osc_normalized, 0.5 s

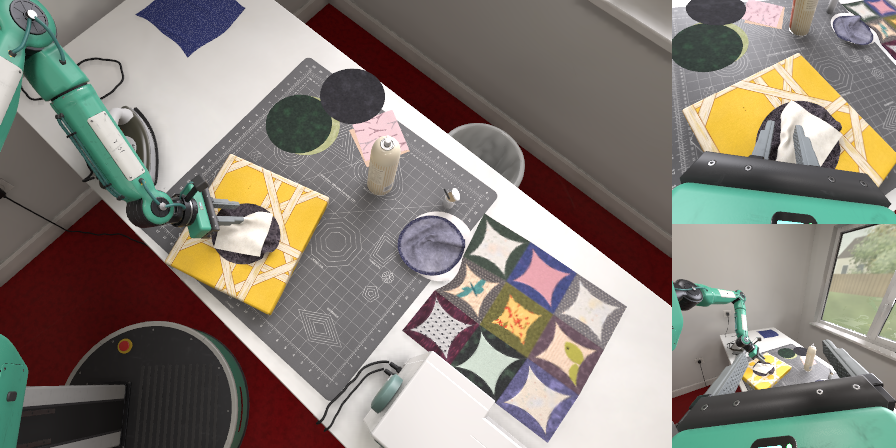R 598 -82 1274, -17 98 -7, 95 18 27, 110. L 389 457 830, 65 20 -74, 30 -95 0, 28. Camera 625 81 1863, 0 31 -95, 100 -3 -1

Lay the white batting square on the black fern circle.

[-0.002, -0.001, 0.001, 0.000, 0.000, 0.000, -1.00, -0.094, 0.273, 0.440, -0.009, -0.010, 0.004, -0.09]
